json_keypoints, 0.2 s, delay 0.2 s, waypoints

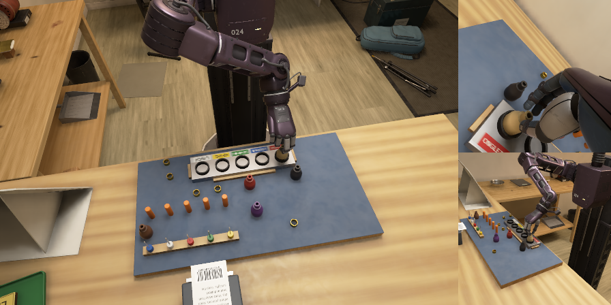R 463 33 97, 6 -3 -100, 100 7 6, 13, tips 13 26 104, 20 51 105, 6 51 105, -8 35 50, -18 34 46. Base. Camera 914 -144 719, -59 4 -81, 15 99 -6
{"arm": {"points": [455.7, 36.2, 216.8, 446.4, 31.7, 96.1, 479.0, 34.0, 98.0], "thumb": [12.6, 25.7, 104.4], "index": [20.3, 50.7, 105.3], "middle": [5.5, 51.5, 105.1], "ring": [-8.0, 34.6, 50.1], "little": [-17.8, 33.8, 45.6]}, "base": [0.0, 0.0, 0.000]}

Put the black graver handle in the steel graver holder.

{"arm": {"points": [484.5, 49.5, 236.4, 466.3, 44.3, 115.2, 516.5, 47.8, 118.0], "thumb": [12.7, 17.6, 104.5], "index": [19.9, 60.7, 105.3], "middle": [5.5, 60.7, 105.4], "ring": [-8.0, 33.0, 53.7], "little": [-17.8, 32.8, 48.1]}, "base": [0.0, -0.1, 0.000]}
